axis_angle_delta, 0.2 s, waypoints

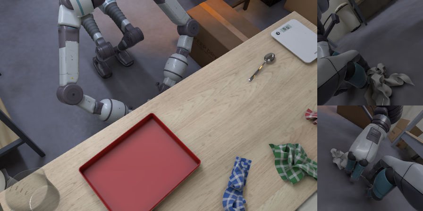R 662 -59 32, 0 1 -100, 21 98 1, 33, tips 21 31 153, 30 85 154, 6 85 155. L 580 -17 20, 0 0 -100, -1 100 0, 0, tips 19 -56 150, 27 -72 154, 6 -79 152. Base. Camera 1401 -523 1790, -41 29 -87, 58 82 0

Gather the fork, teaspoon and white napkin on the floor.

right position: 0.0 -0.1 -0.9; rotation: -0.22 -0.94 -0.26 0.2; gripper: 3.4; thumb: 0.0 0.0 0.0; index: 0.0 0.0 0.0; middle: 0.0 -0.1 -0.1
left position: 0.1 0.1 -0.5; rotation: 0.66 -0.68 0.32 0.6; thumb: 0.6 -2.3 -1.0; index: 0.1 2.2 -0.9; middle: -0.1 0.3 -0.1
base: 0.0 0.0 0.0
